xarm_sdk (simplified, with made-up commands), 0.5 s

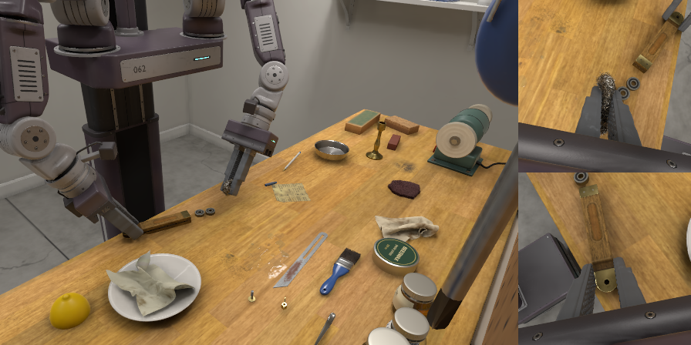R 399 -327 919, 18 50 -85, 94 -34 0, 25. L 483 -132 964, 6 -56 -82, -99 -11 0, 10. Camera 949 -641 1395, -53 69 -49, 77 63 6
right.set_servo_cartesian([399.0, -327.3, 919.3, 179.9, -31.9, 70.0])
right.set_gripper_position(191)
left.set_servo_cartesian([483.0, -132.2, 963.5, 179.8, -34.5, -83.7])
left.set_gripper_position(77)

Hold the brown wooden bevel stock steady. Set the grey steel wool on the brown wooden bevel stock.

right.set_servo_cartesian([399.0, -327.6, 919.2, 179.9, -31.9, 69.9])
right.set_gripper_position(137)
left.set_servo_cartesian([437.3, -237.3, 958.1, 179.8, -35.3, -91.7])
left.set_gripper_position(59)
